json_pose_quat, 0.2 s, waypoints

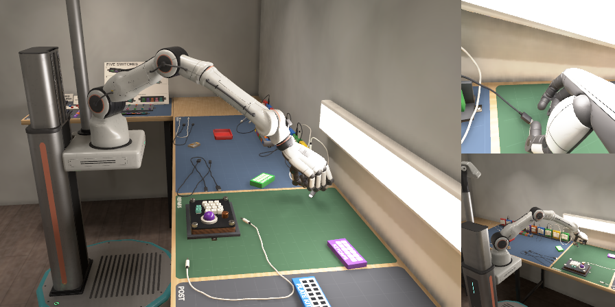R 799 -376 33, 13 17 -98, 80 -60 0, 15, tips 24 41 155, 24 92 157, 9 62 105, -14 57 94, -30 55 84. Base. Camera 349 -1652 659, 12 93 -35, 99 -12 1
{"arm": {"position": [0.799, -0.376, 0.033], "rotation": [0.048, -0.889, -0.445, -0.099], "gripper": 0.015, "thumb": [0.024, 0.041, 0.155], "index": [0.024, 0.092, 0.157], "middle": [0.009, 0.062, 0.105], "ring": [-0.014, 0.057, 0.094], "little": [-0.030, 0.055, 0.084]}, "base": [0.000, 0.000, 0.000]}

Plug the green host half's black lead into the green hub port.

{"arm": {"position": [0.807, -0.363, 0.019], "rotation": [0.051, -0.888, -0.444, -0.106], "gripper": 0.014}}
